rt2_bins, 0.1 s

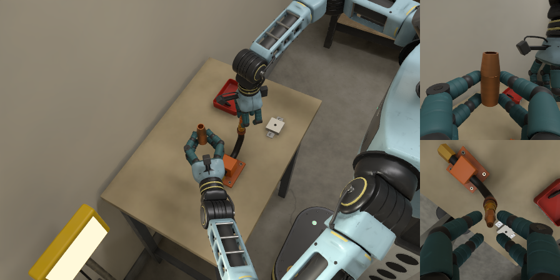R 443 -19 983, 0 0 -100, 70 -72 0, 19, tips 18 -18 131, 19 17 131, -19 17 131, -19 -17 131. L 499 141 1048, 64 -77 0, -77 -64 0, 19, tips 18 18 130, 19 -17 130, -19 -18 130, -19 18 130. Base. Camera 162 584 1904, 31 -44 -84, -86 -50 -6

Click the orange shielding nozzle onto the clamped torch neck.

0 131 127 128 128 128 172 212 128 128 128 128 128 128 128 128 128 128 128 128 128 128 128 128 128 128 245 128 128 128 128 128 128 128 128 128 128 128 128 128 128 128
